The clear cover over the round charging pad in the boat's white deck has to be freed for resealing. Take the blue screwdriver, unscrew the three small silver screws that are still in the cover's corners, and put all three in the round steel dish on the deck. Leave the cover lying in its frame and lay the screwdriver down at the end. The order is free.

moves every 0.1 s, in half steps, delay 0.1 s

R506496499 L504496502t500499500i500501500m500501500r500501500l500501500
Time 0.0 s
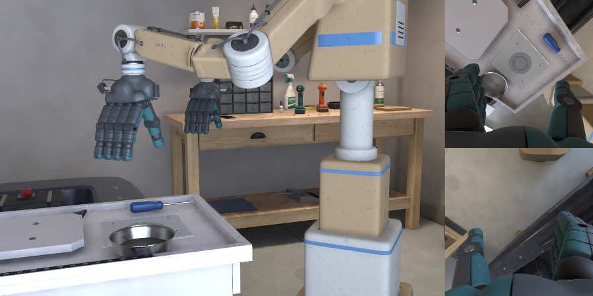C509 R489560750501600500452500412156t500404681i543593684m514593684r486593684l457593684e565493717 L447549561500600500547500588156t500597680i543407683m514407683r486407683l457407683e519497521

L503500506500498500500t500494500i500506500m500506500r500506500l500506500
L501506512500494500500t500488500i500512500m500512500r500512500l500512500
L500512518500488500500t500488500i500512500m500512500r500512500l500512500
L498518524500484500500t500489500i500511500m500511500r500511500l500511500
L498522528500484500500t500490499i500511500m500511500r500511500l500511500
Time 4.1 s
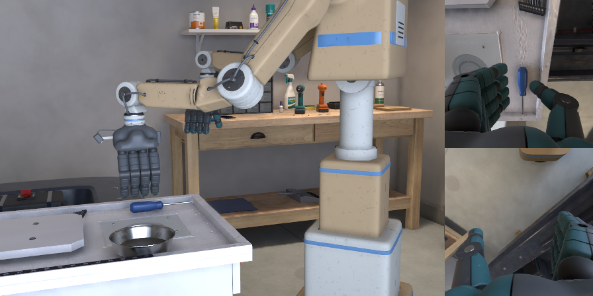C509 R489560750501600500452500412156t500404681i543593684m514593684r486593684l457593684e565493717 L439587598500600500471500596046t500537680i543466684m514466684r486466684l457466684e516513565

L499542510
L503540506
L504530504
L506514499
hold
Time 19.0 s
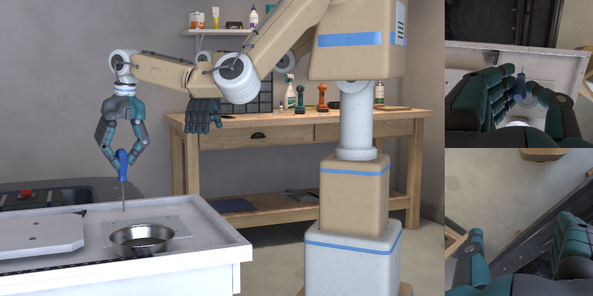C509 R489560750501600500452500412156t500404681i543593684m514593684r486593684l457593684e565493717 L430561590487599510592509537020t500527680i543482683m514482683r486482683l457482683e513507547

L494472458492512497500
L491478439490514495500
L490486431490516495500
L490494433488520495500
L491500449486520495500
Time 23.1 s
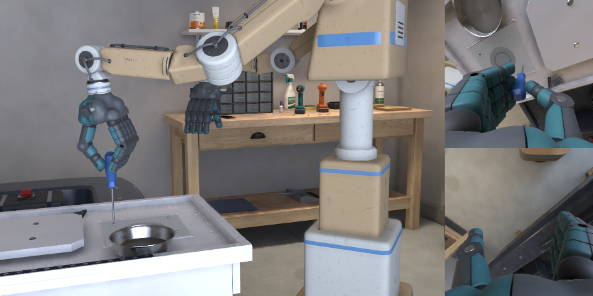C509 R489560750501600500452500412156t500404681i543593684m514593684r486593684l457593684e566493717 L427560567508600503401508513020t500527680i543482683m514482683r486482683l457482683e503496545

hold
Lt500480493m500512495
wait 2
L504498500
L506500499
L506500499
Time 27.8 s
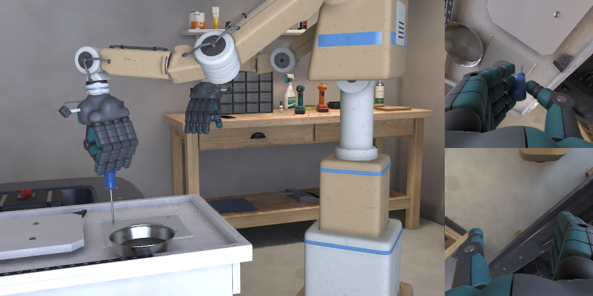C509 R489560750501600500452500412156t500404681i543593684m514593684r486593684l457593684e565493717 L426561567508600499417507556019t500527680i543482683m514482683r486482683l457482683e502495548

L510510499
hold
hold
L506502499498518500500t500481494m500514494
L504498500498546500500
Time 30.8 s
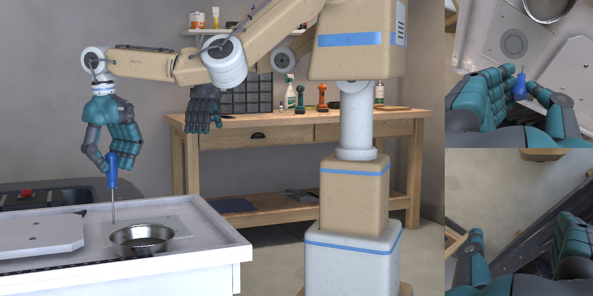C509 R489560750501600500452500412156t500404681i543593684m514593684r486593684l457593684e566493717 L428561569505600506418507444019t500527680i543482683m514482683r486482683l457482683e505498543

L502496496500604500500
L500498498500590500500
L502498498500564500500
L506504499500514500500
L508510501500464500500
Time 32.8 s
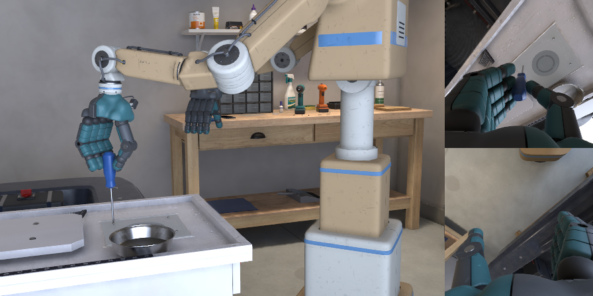C509 R489560750501600500452500412156t500404681i543593684m514593684r486593684l457593684e565493717 L426561571492600500597508477019t500527680i543482683m514482683r486482683l457482683e509502543

L502510496500386500500
L503510494500384500500
L503510492500384500500
L505510492500386500500
L505510492500386500500t500481494m500516492r500508497
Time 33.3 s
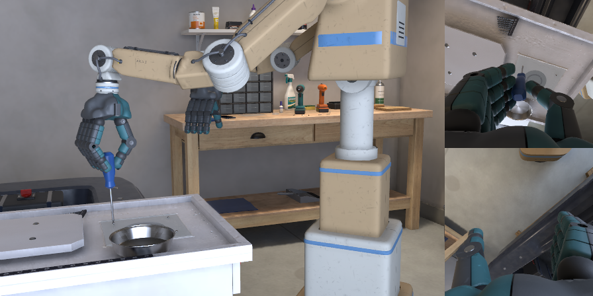C509 R489560750501600500452500412156t500404681i543593684m514593684r486593684l457593684e565493717 L425561570496600493568508573019t500527680i543482683m514482683r486482683l457482683e506500547

L507510493500386500500
L509510493498386500500
L511510493498386500500
L512510495498384500500
L511510493498384500500
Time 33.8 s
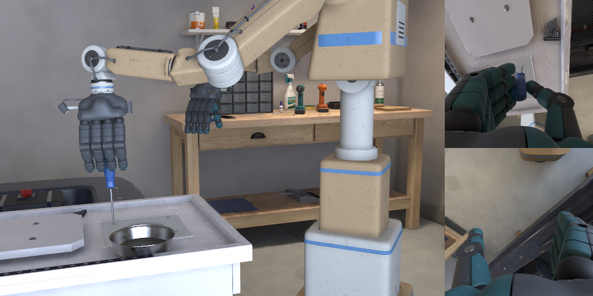C509 R489560750501600500452500412156t500404681i543593684m514593684r486593684l457593684e565493717 L425561568504600493472508596019t500528680i543482683m514482683r486482683l457482683e503498549

L512510495498388500500
L512510497498404500500
L512510497498426500500
L510510497500458500500
L508510495500482500500
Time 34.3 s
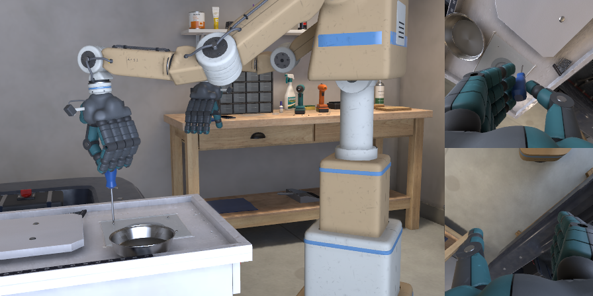C509 R489560750501600500452500412156t500404681i543593684m514593684r486593684l457593684e565493717 L427561568507600498415507553019t500528680i543482683m514482683r486482683l457482683e503497548

hold
L508510497
L508510497498500498500
L506504497498518498500
L504498500500542500500
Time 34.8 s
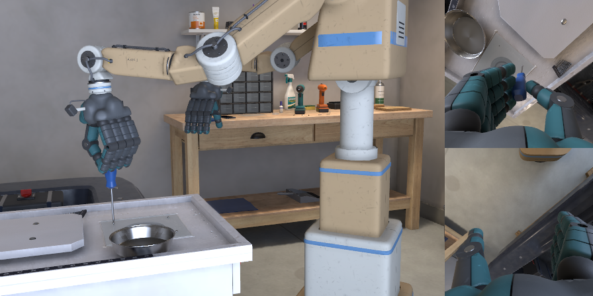C509 R489560750501600500452500412156t500404681i543593684m514593684r486593684l457593684e565493717 L427561568507600497417508555019t500528680i543482683m514482683r486482683l457482683e503496548

L502496500500572500500
L502498500500594500500
L500498502500604502500
L500498502500608502500
L502498504500608500500
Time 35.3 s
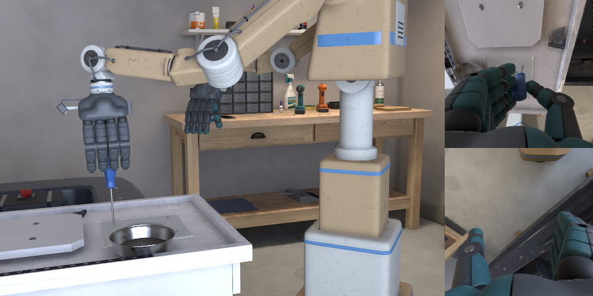C509 R489560750501600500452500412156t500404681i543593684m514593684r486593684l457593684e566493717 L425561568502600493493507599019t500528680i543482683m514483683r486482683l457483683e504499548

L503498506500608500500
L501498506500608502500
L503498506500608502500
L505498506502608500500
L505498506502610500500
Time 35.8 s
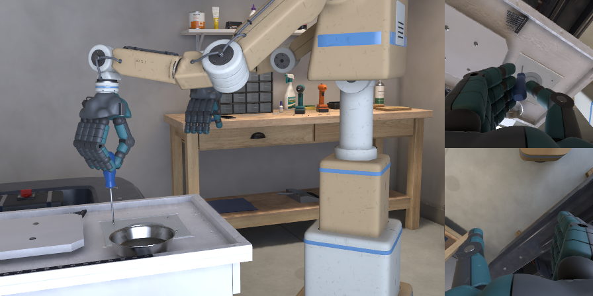C509 R489560750501600500452500412156t500404681i543593684m514593684r486593684l457593684e566493717 L425561570495600495582507556019t500528680i543482683m514483683r486482683l457483683e507501546

L506498503500608502500
L508498503500608502500
L508498501502610502500
L508498501502608500500
L508498501502608500500
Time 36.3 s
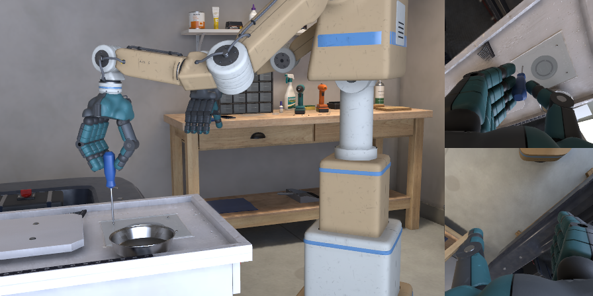C509 R489560750501600500452500412156t500404681i543593684m514593684r486593684l457593684e565493717 L426561571493600502590507457019t500528680i543483683m514483683r486482683l457483683e509501541

L508498501502610502500
L510498497502610502500
L510498497502608502500
L508498497502608502500
L508498495500610502500m500517492r500507498
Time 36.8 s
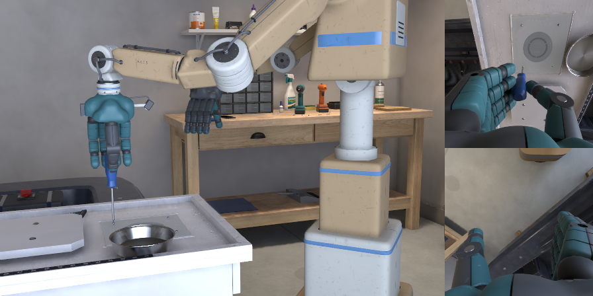C509 R489560750501600500452500412156t500404681i543593684m514593684r486593684l457593684e565493717 L428561571498600508508508401019t500528680i543483683m514483683r486482683l457483683e509500539

L506498495500610500500
L506498495502610500500
L506498495502610500500
L504498496502610500500
L502498496502610500500
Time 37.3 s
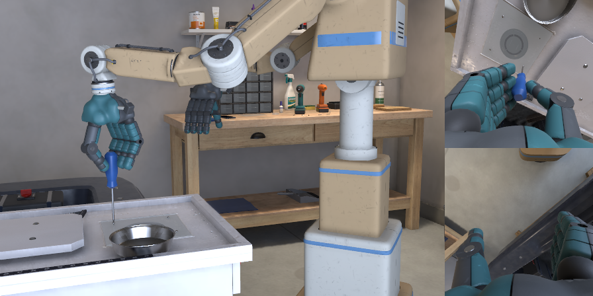C509 R489560750501600500452500412156t500404681i543593684m514593684r486593684l457593684e566493717 L428561569506600506418508444019t500528680i543483683m514483683r486482683l457483683e505497543

L502498496500606500500
L502498498500590500500
L504498498500564500500
L506504499500514500500
L508510501500466500500
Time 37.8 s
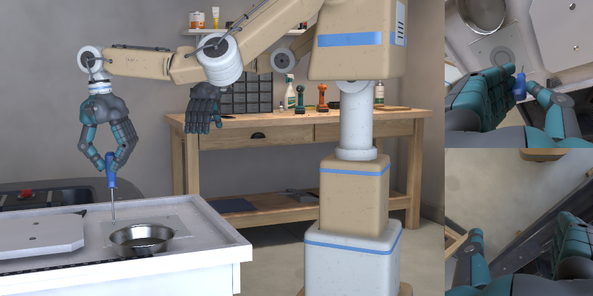C509 R489560750501600500452500412156t500404681i543593684m514593684r486593684l457593684e566493717 L427561568507600501400507505019t500528680i543483683m514483683r486482683l457483683e504497546

L510512501500426500500
L510512501500398498500
L508512503500388498500
L506510503500388498500
L506510503500386498500t500477491i500509497m500509497r500509497
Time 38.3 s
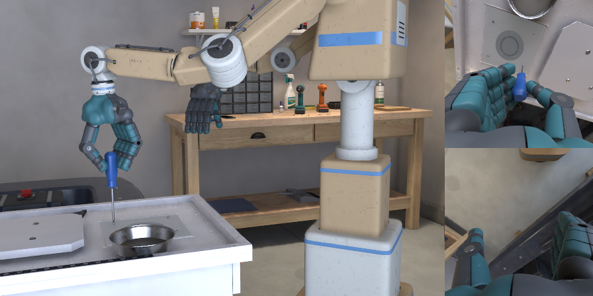C509 R489560750501600500452500412156t500404681i543593684m514593684r486593684l457593684e565493717 L428561570503600506432507427019t500528680i543482683m514483683r486482683l457483683e506498542

L506512503500386498500
L507512505500386498500
L504510504502384498500
L502510502502384498500
L502510500500386498500
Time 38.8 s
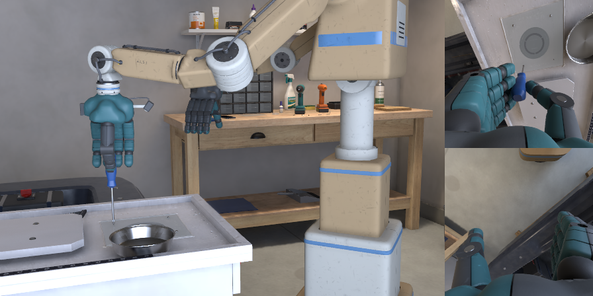C509 R489560750501600500452500412156t500404681i543593684m514593684r486593684l457593684e565493717 L427561571495600507529508405019t500527679i543482683m514482683r486481683l457482683e509500540

L502510500500386498500
L500510500500384498500
L500510498500384498500
L502510498500386498500
L502510496500386498500
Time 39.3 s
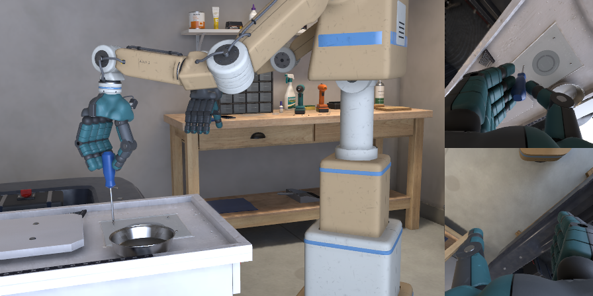C509 R489560750501600500452500412156t500404681i543593684m514593684r486593684l457593684e565493717 L425561571492600500597508477019t500527679i543482683m514482683r486482683l457482683e509502543

L503510494500386500500
L503510494500384500500
L503510494502384500500
L505510493502386500500
L507510493500386498500t500479492r500510496
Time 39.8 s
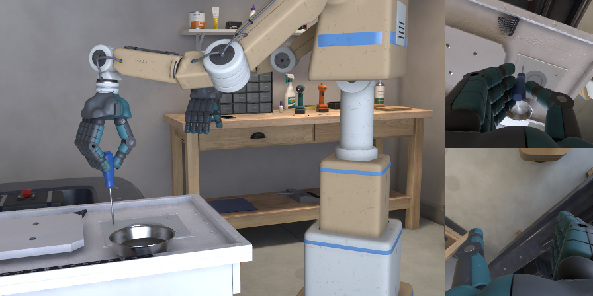C509 R489560750501600500452500412156t500404681i543593684m514593684r486593684l457593684e565493717 L425561569495600493569508572019t500527679i543482683m514482683r486482683l457482683e506500547

L508510495500384498500
L510510495500386500500
L512510495500386500500
L512510495500384500500
L512510495498384500500
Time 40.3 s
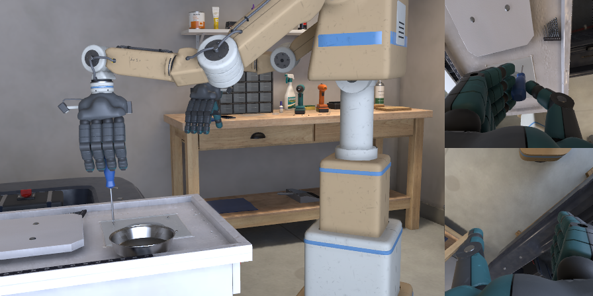C509 R489560750501600500452500412156t500404681i543593684m514593684r486593684l457593684e565493717 L425561568504600493472508596019t500527679i543482683m514482683r486482683l457482683e503497549

L512510495498388500500
L512510497500406500500
L510510497500426500500
L508510497500456500500
hold
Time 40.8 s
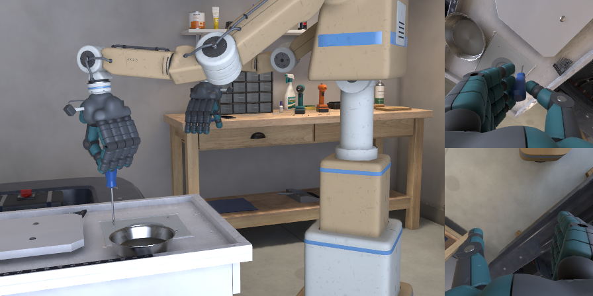C509 R489560750501600500452500412156t500404681i543593684m514593684r486593684l457593684e565493717 L427561568508600498415508552019t500527679i543482683m514482683r486482683l457482683e502496548

hold
L506502497498518502500
L504498498500544502500
L500496500500572500500t500479493m500511496r500511496
L498496502500596502500
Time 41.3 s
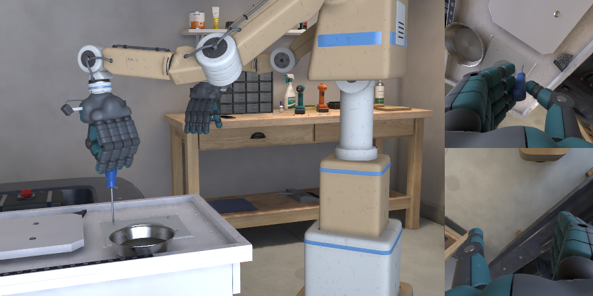C509 R489560750501600500452500412156t500404681i543593684m514593684r486593684l457593684e565493717 L426561568507600495437508577019t500527679i543482683m514482683r486482683l457482683e503497548

L500496504500606502500
L500498504500608502500
L501498506502608502500
L501498506502608502500
L503498506500608502500
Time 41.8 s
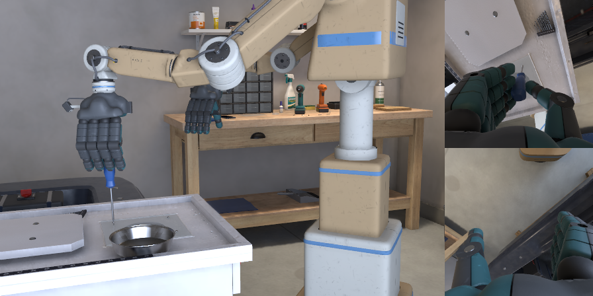C509 R489560750501600500452500412156t500404681i543593684m514593684r486593684l457593684e566493717 L425560569499600492534508594019t500527679i543482683m514482683r486482683l457482683e505500547

L503498506500608500500
L505498506502608500500
L505498506502608500500
L507498505502608502500
L508498505502608502500
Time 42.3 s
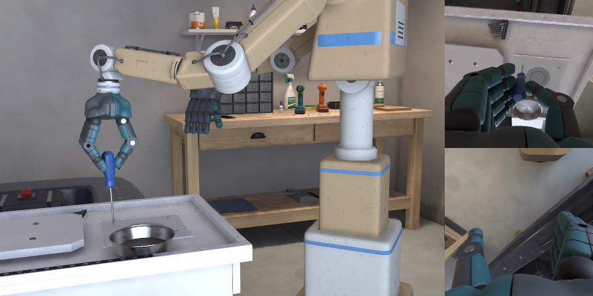C509 R489560750501600500452500412156t500404681i543593684m514593684r486593684l457593684e566493717 L425560571493600497598508518019t500527679i543482683m514482683r486482683l457482683e508502544

L510498501502610500500
L510498501502610500500
L508498501502608500500
L510498499500608500500
L510498497500608500500
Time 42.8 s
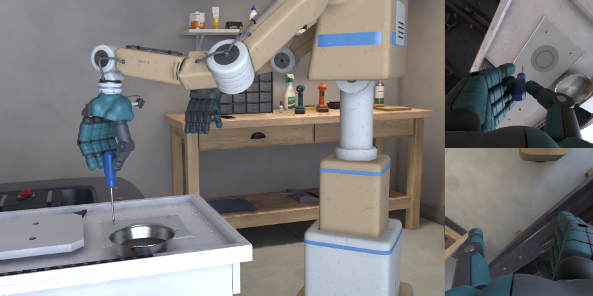C509 R489560750501600500452500412156t500404681i543593684m514593684r486593684l457593684e565493717 L427560571493600504572508431019t500527679i543482683m514482683r486482683l457482683e510501540

L510498497502608500500
L508498495502610500500
L508498495502610500500
L508498495500608500500
L506498495500608500500
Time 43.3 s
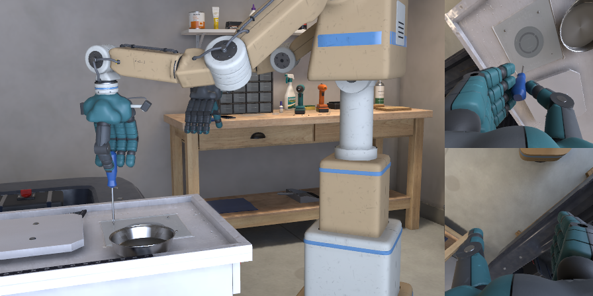C509 R489560750501600500452500412156t500404681i543593684m514593684r486593684l457593684e565493717 L428561570501600508467508406019t500527679i543482683m514482683r486482683l457482683e508499540

L505498493500610500500
L503498494502610500500
L504498496500610500500
L502498496500606500500
L502498496500590500500
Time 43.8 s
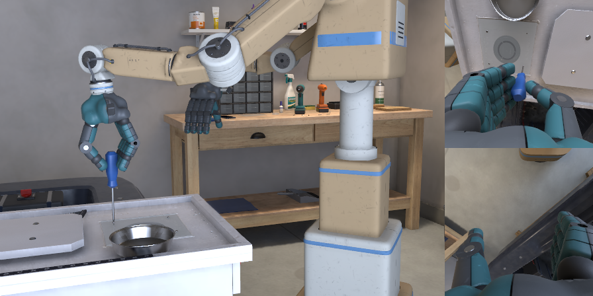C509 R489560750501600500452500412156t500404681i543593684m514593684r486593684l457593684e566493717 L428561568507600503402508481019t500527679i543482683m514482683r486482683l457482683e504497545

L502498496500564500500
L504504500500514500500
L506510501500466500500
L508510501498426500500
L510510501498400500500
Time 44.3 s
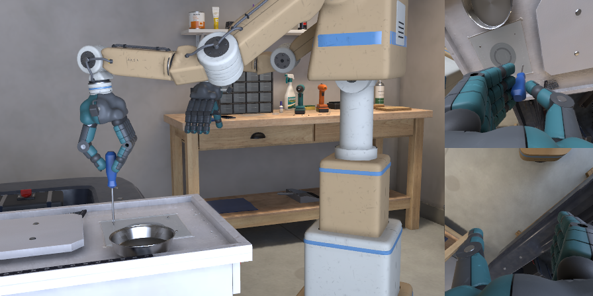C509 R490560750501600500452500412156t500404681i543593684m514593684r486593684l457593684e565493717 L428561569507600503402507480019t500527679i543482683m514482683r486482683l457482683e504497545

L508510503498390498500
L506510503500388498500
L506510503500386498500
L506510503500386498500
L506510503500386498500
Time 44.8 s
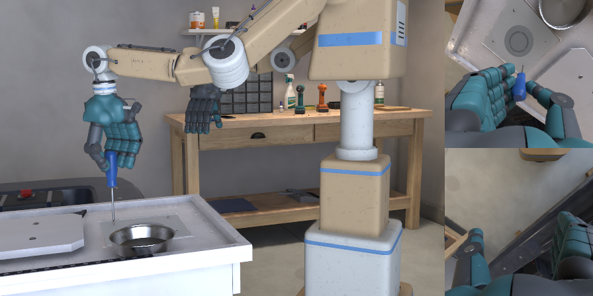C509 R489560750501600500452500412156t500404681i543593684m514593684r486593684l457593684e565493717 L428561570500600508467507406019t500527679i543482683m514482683r486482683l457482683e507499541

L504510504500384498500
L502510504500384498500t500480493m500512495r500512495
L502510502500386498500
L500510500500386498500
L500510500500384498500
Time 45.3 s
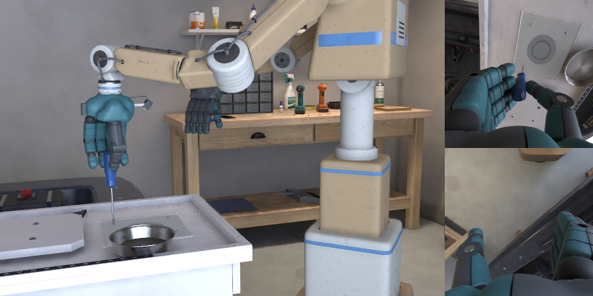C509 R489560750501600500452500412156t500404681i543593684m514593684r486593684l457593684e565493717 L427561571494600505556508418019t500527679i543482683m514482683r486482683l457482683e509501540

L500510500502384498500
L502510498502386500500
L502510496500386500500
L502510496500386498500
L501510494500386498500
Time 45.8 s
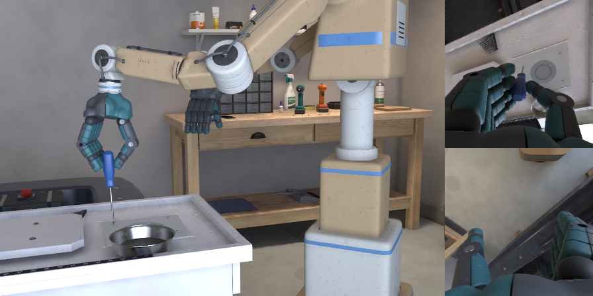C509 R489560750501600500452500412156t500404681i543593684m514593684r486593684l457593684e565493717 L425560571493600497598508518019t500527679i543482683m514482683r486482683l457482683e508501544

L503510494500386500500
L505510493500386500500
L507510493500384500500
L509510493500384500500
L509510493500384500500
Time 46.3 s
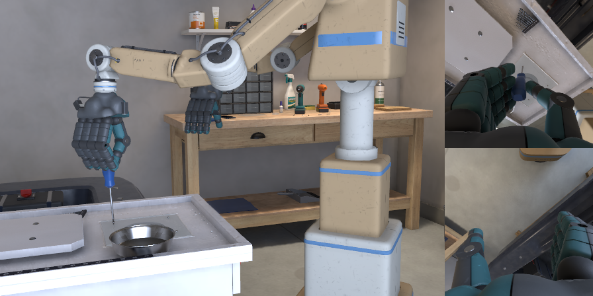C509 R489560750501600500452500412156t500404681i543593684m514593684r486593684l457593684e565493717 L425560569499600492533508594019t500527679i543482683m514482683r486482683l457482683e505499548

L509510493500386500500
L512510495498386500500
L512510495498386500500
L512510495500388500500
L512510497500404500500
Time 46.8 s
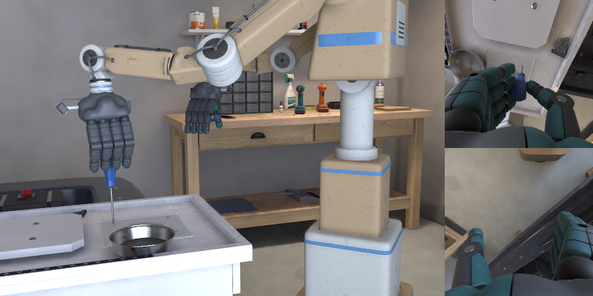C509 R489560750501600500452500412156t500404681i543593684m514593684r486593684l457593684e565493717 L426560568506600495436507576019t500527679i543482683m514482683r486482683l457482683e503497549

L510510497498426500500
L510510497498456500500
L508510497500482500500
hold
hold
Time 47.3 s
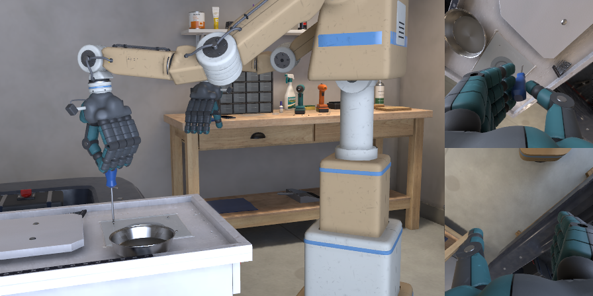C509 R489560750501600500452500412156t500404681i543593684m514593684r486593684l457593684e565493717 L427560568507600498415507552019t500527679i543482683m514482683r486482683l457482683e503496548

L506504497500518500500
L504498498500544500500
L500496500500572500500
L500496502500596500500
L500496504500606502500
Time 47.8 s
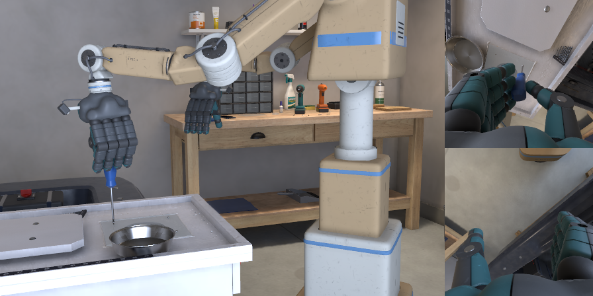C509 R489560750501600500452500412156t500404681i543593684m514593684r486593684l457593684e565493717 L426560568505600494454507588019t500527679i543482683m514482683r486482683l457482683e503497548

L500496504500606502500
L500496504500608502500
L500496504500608502500
L503498506502608500500
L503498508502608500500
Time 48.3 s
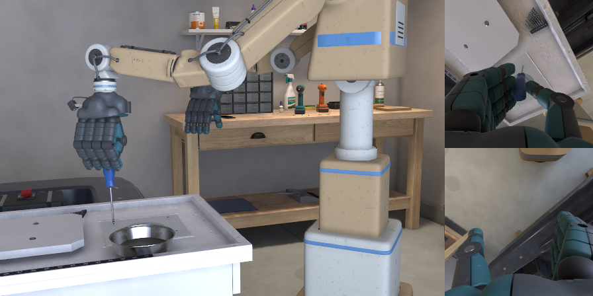C509 R489560750501600500452500412156t500404681i543593684m514593684r486593684l457593684e566493717 L425560569497600493553507585019t500527679i543482683m514482683r486482683l457482683e506500547

L505496506500608502500
L507496505500608502500
L507498505502608500500
L507498505502608500500
L508498501502608500500
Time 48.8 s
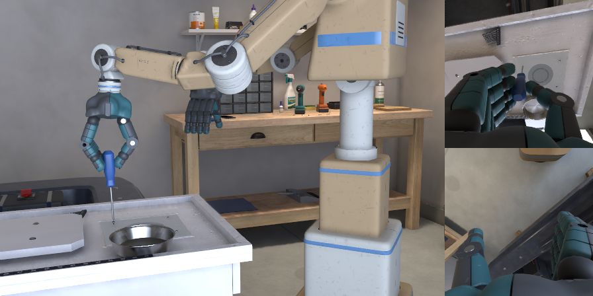C509 R489560750501600500452500412156t500404681i543593684m514593684r486593684l457593684e566493717 L426560571492600499600508497019t500527679i543482683m514482683r486482683l457482683e509502543

L510496501502608500500
L510498501502608500500
L510498501500608502500
L510498497500608502500t500481494m500512495r500512495
L510496497502608500500
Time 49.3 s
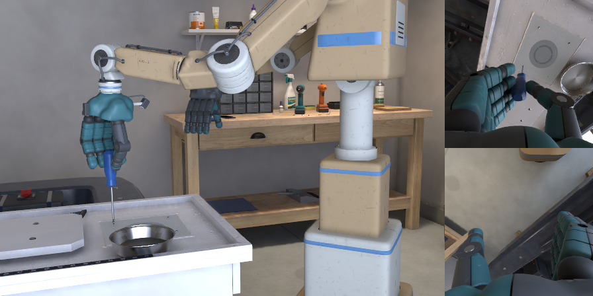C509 R489560750501600500452500412156t500404681i543593684m514593684r486593684l457593684e565493717 L427560571494600506547508412019t500527679i543482683m514482683r486482683l457482683e510501539

L508496495502608498500
L506498495500608500500
L506498497500608502500
L508498495500608500500
L505496493500608500500
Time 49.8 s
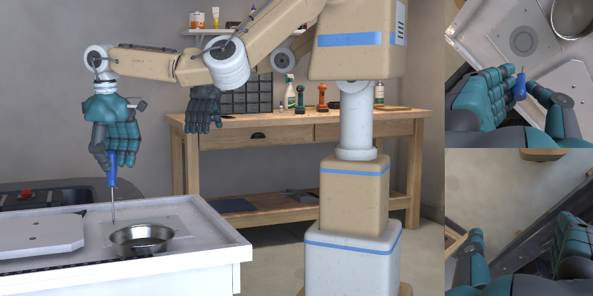C509 R489560750501600500452500412156t500404681i543593684m514593684r486593684l457593684e566493717 L428560570503600507448507415019t500527679i543482683m514482683r486482683l457482683e507498541

L504496496502610500500
L504498496502610500500
L502498496500606500500
L502496498500588500500
L502498498500564500500
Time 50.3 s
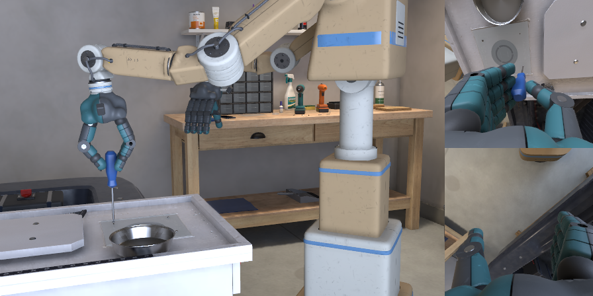C509 R489560750501600500452500412156t500404681i543593684m514593684r486593684l457593684e566493717 L428560568508600502400508497019t500527679i543482683m514482683r486482683l457482683e504497545

L504504500500514500500
L506510501500464500500
L510510501498424500500
L510510501498398498500
L508510503500388498500
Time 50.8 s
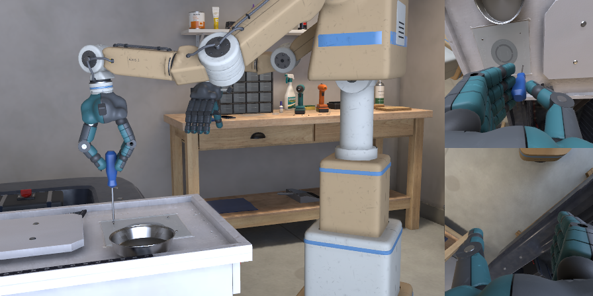C509 R490560750501600500452500412156t500404681i543593684m514593684r486593684l457593684e565493717 L428560569506600504408507461019t500527679i543482683m514482683r486482683l457482683e505497544

L506510503500388498500
L506510503500386498500
L507510505500386498500
L507510505500386498500
L504510504500386498500
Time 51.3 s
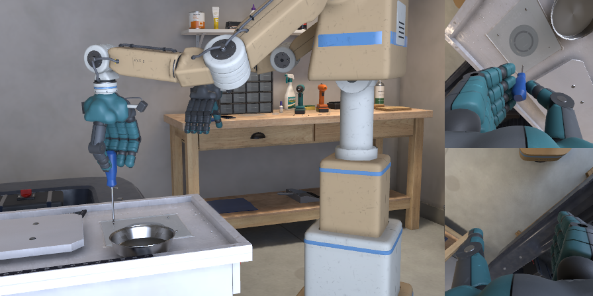C509 R489560750501600500452500412156t500404681i543593684m514593684r486593684l457593684e565493717 L428560571499600507487507401019t500527679i543482683m514482683r486482683l457482683e508499540

L502510504500386498500
L500510504502384498500
L500510502502384500500
L500510500500386500500
L500510500500386498500
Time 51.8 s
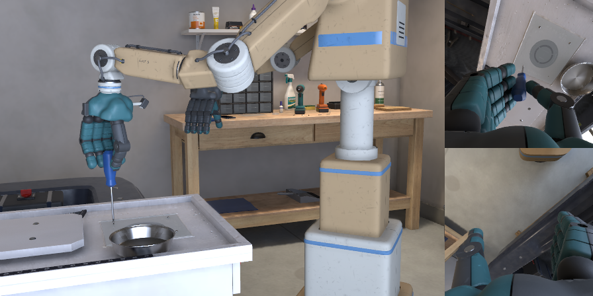C509 R489560750501600500452500412156t500404681i543593684m514593684r486593684l457593684e565493717 L426560571493600503579508439019t500527679i543482683m514482683r486482683l457482683e509501541

L500510498500386500500
L502510496500386500500
L502510496502384500500
L501510494500384500500
L503510492500386500500
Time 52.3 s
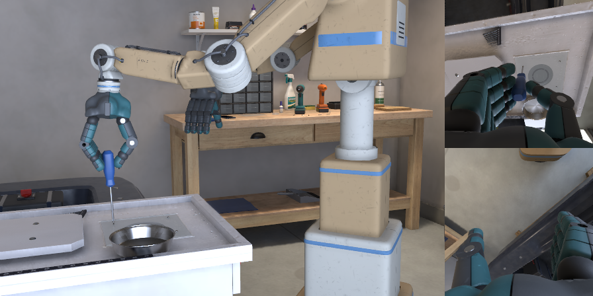C509 R489560750501600500452500412156t500404681i543593684m514593684r486593684l457593684e565493717 L425560570494600495592507539019t500527679i543482683m514482683r486482683l457482683e507501545

L505510493500386500500
L507510493498386500500
L507510493498384500500
L509510493500384500500
L509510493500386500500
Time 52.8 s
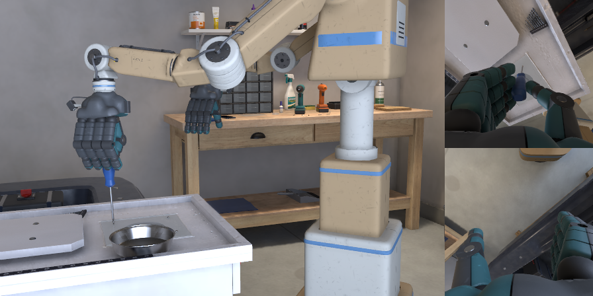C509 R489560750501600500452500412156t500404681i543593684m514593684r486593684l457593684e565493717 L425560569501600493513507599019t500527679i543482683m514482683r486482683l457482683e504498549

L511510493498386500500
L514510495498386500500
L514510495498388500500
L512510495498404500500
L510510497498426500500
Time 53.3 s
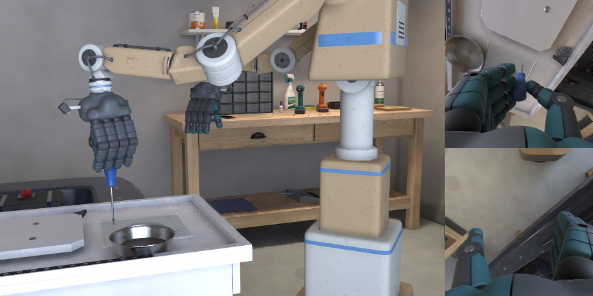C509 R489560750501600500452500412156t500404681i543593684m514593684r486593684l457593684e565493717 L426560568506600496425507566019t500528679i543482683m514482683r486482683l457482683e503497548

L508510497500456500500
hold
hold
hold
L506502499498518498500
